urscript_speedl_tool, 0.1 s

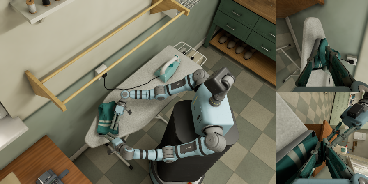R -43 1620 767, -28 48 -83, -16 -88 -46, 4. L -72 1613 689, -54 53 65, -31 -85 44, 21. Camera 2571, 6 84 54, 100 -7 0

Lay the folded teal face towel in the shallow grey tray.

speedl(in_tool([0.003, -0.004, 0.005, 0.05, 0.01, -0.02]), a=5) # right
rq_move(242) # right
speedl(in_tool([0.000, 0.000, 0.000, 0.00, 0.00, 0.00]), a=5) # left
rq_move(211) # left
